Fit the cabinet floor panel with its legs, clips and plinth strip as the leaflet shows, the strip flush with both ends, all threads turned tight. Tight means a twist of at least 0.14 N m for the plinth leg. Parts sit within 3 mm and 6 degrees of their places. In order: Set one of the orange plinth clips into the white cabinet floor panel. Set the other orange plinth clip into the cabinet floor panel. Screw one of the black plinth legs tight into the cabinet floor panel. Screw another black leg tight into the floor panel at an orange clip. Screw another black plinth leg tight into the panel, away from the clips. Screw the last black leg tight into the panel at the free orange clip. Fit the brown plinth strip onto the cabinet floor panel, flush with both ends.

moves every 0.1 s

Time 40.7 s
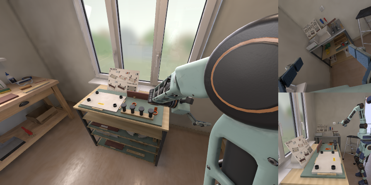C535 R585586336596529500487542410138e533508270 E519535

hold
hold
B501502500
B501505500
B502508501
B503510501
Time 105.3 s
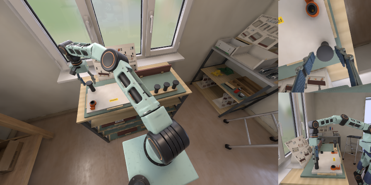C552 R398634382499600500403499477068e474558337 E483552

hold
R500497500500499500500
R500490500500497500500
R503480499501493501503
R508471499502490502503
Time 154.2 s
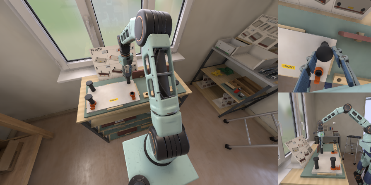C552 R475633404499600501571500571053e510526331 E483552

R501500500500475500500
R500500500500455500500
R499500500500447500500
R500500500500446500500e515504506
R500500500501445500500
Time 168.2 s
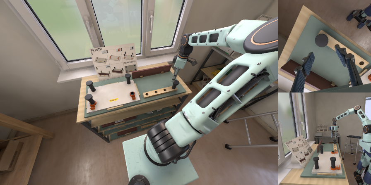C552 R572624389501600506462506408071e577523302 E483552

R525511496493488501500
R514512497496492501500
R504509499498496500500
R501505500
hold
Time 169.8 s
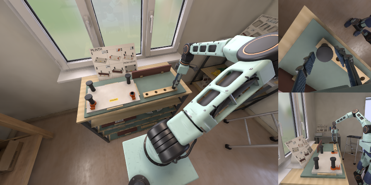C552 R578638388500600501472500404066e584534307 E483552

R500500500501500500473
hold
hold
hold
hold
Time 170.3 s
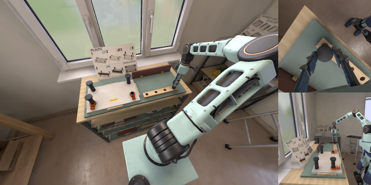C552 R578638388500600501472501404050e584534306 E483552

hold
hold
hold
R500496500500498500500
R499491500500496500500
R499482500500491500500
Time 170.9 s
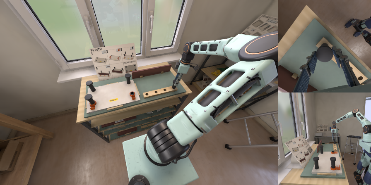C552 R578635388500600501476501403050e584533306 E483552

R496476499499487500500
R487476497499485500500
R477479496500483500500
R471486494500482500500e496492495
R468491493500482500500e497495497
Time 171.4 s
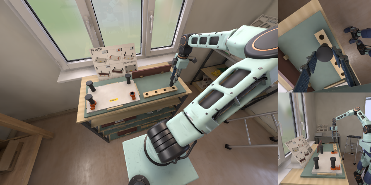C552 R567625386500600501508501400050e581528303 E483552

R467496493500482500500
R466497494500482500500
R466497494500482501500
R467498493499482501500
R467498493499482500500
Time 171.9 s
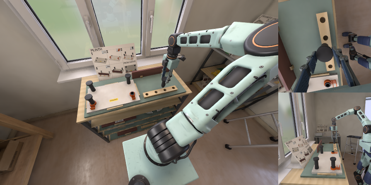C552 R548623382500600501541501409050e578526303 E483552

R466498494500482500500
R466497493500483501500e497501506
R466497493500483501500e497502507
R467498493500482500500e495501508
R467498493500482500500
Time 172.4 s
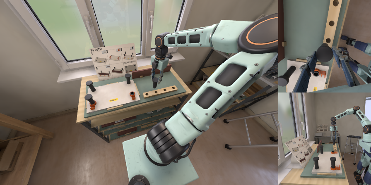C552 R530622379500600501569501428050e575525307 E483552

R466497493500482501500
R467497493499482500500
R467497494500482500500
R466498494500482501500
R466498493500483501500
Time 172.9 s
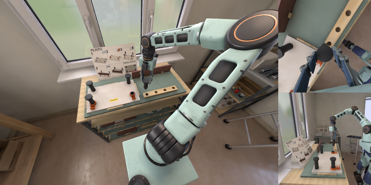C552 R511620375499600501590501456050e570525313 E483552

R467498493500483500500e491505516
R466498493500482500500
R467499494500482501500
R471503495500484501500
R476508495500486500500
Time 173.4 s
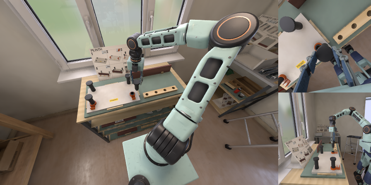C552 R493621372499600501599501487050e564528322 E483552

R485510497500489500500
R493509499500493500500
hold
R500501500
hold
hold
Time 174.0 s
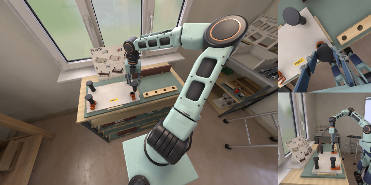C552 R490624371500600501600500495050e562530325 E483552

R495501499
R489503498
R487506498
R489508498
R493510498500501501500
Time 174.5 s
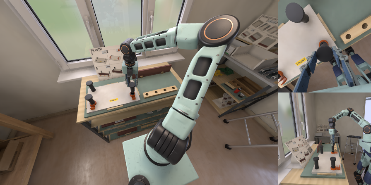C552 R486627370500600501600500495050e559531328 E483552

R497510499
R500509500
R501508500
hold
R500502500
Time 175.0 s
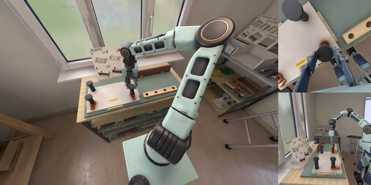C552 R485631370499600501600501494050e558532329 E483552

hold
hold
R500502500500523500500e495495497
R500502500500546500500
R500502500500555500500
R500502500500556500500e483481489
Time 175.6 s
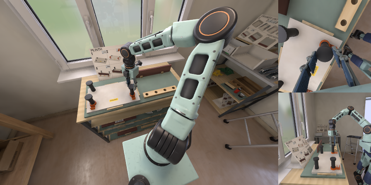C552 R485631370499600501576501435050e554526326 E483552

R500502500500555500500
R500502500500556500500
R500502501500556500500
R500502501500556500500e481486490
R500502501500556500500
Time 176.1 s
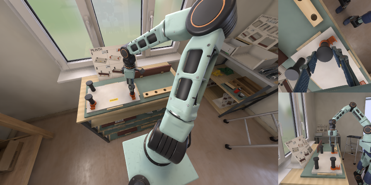C552 R485631370499600501483501402050e544517320 E483552

R501502501500556500500
R501502501499556500500
R501502501499555500500e483492493
R501501501499556500500
R501501501499556500500
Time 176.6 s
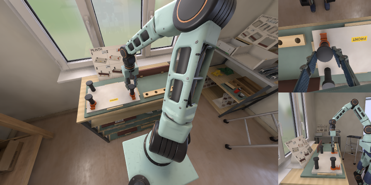C552 R485631370500600501406500466050e533512315 E483552

R501501501500556501500e486495494
R501501501500556501500
R501501501500556501500
R501501501500556501500
R501501501500555501500
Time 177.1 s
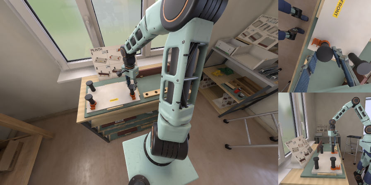C552 R485631370499600500424499565050e525509311 E483552

R501501501501555501500e491498495
R501501501501555500500
R501501501500555500500
R501501501500555500500
R501501501500555500500
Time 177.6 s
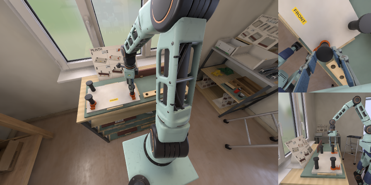C552 R485632370499600500518500598050e519508309 E483552

R501501501500555500500
R501500501500551500500
R501500501500532500500
R501500501500511500500
hold
